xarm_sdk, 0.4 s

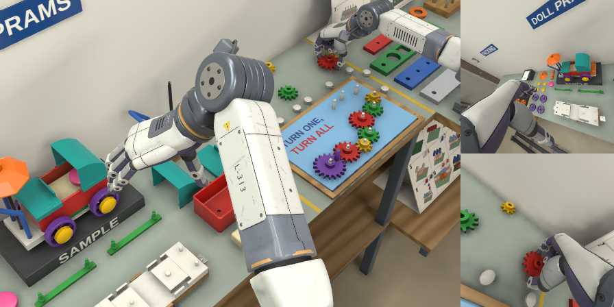R 314 -812 20, 0 0 -100, 77 -64 0, 34, tips 15 12 124, 15 80 125, 7 44 71, -10 40 63, -22 40 57. L 625 -2 419, 0 0 -100, -100 0 0, 96, tips 15 12 123, 21 -106 124, 4 -106 125, -13 -107 122, -28 -104 102. Base. Camera 484 548 1074, 5 -68 -73, -100 -9 1
right.set_servo_cartesian([313.7, -811.6, 19.7, 179.8, -0.1, 50.0])
right.set_gripper_position(304)
right.move_thumb(15.2, 12.4, 124.4)
right.move_index(14.9, 79.6, 125.3)
right.move_middle(6.7, 43.8, 71.2)
right.move_ring(-10.1, 40.4, 63.5)
right.move_little(-21.6, 39.7, 56.8)
left.set_servo_cartesian([624.9, -2.4, 419.4, 180.0, 0.0, -90.0])
left.set_gripper_position(850)
left.move_thumb(15.1, 12.0, 123.1)
left.move_index(21.1, -105.7, 124.2)
left.move_middle(4.0, -106.2, 125.3)
left.move_ring(-12.5, -106.9, 121.6)
left.move_little(-28.1, -104.4, 102.2)
base.move(0.0, 0.0, 0.0)

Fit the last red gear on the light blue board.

right.set_servo_cartesian([297.6, -780.6, 68.0, 179.8, -0.1, 37.2])
right.set_gripper_position(170)
right.move_thumb(15.9, 25.3, 123.5)
right.move_index(16.0, 66.8, 124.4)
right.move_middle(6.7, 43.9, 66.4)
right.move_ring(-10.0, 40.5, 58.8)
right.move_little(-21.1, 40.4, 53.7)
left.set_servo_cartesian([624.8, -2.0, 419.7, 180.0, 0.0, -89.9])
